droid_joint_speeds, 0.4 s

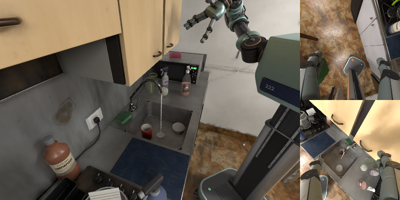R joints 57 122 138 -67 88 -58, 316 -385 696, 64 -25 -73, -3 -96 29, 126, tips 0 -75 146, 12 74 147, -12 74 147. L joints 27 125 143 -62 75 -21, 326 330 543, 25 9 -96, 42 -91 2, 126, tips 0 75 145, 12 -74 147, -12 -74 147. Torso joints 819. Camera 787 232 813, -29 -78 -56, -93 36 -3

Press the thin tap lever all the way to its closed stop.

[-0.56, -0.59, -0.06, -0.11, 0.25, 0.30, 0.00, 0.000, 0.000, 0.000, 0.000, 0.000, 0.000, 0.000, 0.000, 0.000, 0.00, 0.01, 0.00, 0.01, -0.01, 0.00, 0.00, 0.000, 0.000, 0.000, 0.000, 0.000, 0.000, 0.000, 0.000, 0.000, 0.000]
